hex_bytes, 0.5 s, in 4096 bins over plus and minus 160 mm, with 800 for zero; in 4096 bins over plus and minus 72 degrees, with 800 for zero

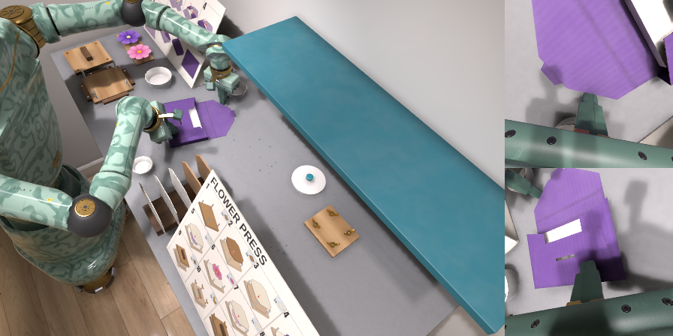R -208 828 687, 31 85 43, 30 34 -89, 0. L -61 858 851, 4 100 -3, -85 4 53, 0. Base. Camera 870, 4 83 55, 100 -5 0

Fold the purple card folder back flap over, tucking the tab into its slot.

7FA7FB803800800800FFF7E980579584C93D80CFFF800800800
